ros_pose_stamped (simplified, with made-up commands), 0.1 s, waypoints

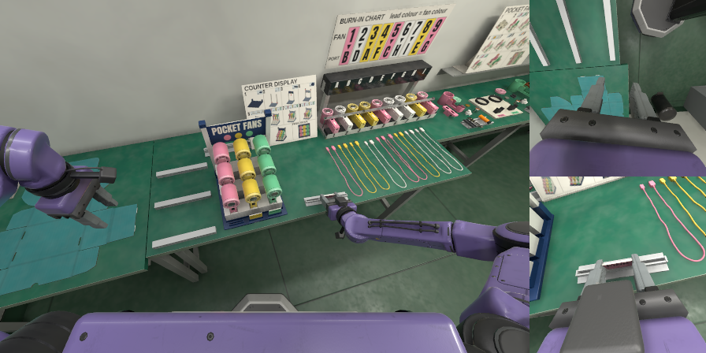R 534 -265 39, 84 14 -52, 17 -99 0, 49. L 330 380 323, 0 0 -100, -100 0 0, 46. Base. Head 0 54. Camera 123 0 760, 58 0 -81, 0 -100 0
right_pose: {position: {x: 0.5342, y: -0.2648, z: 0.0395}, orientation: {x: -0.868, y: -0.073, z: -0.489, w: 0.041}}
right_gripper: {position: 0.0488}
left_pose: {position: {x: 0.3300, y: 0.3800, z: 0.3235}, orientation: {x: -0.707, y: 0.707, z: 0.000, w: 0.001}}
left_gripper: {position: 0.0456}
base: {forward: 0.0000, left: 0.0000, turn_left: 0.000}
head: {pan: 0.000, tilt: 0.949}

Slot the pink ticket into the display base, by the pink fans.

right_pose: {position: {x: 0.4952, y: -0.2372, z: 0.0743}, orientation: {x: -0.869, y: -0.070, z: -0.489, w: 0.039}}
right_gripper: {position: 0.0388}
left_pose: {position: {x: 0.3306, y: 0.3791, z: 0.3232}, orientation: {x: -0.708, y: 0.706, z: 0.000, w: 0.001}}
base: {forward: -0.0008, left: 0.0000, turn_left: 0.000}
head: {pan: 0.006, tilt: 0.940}
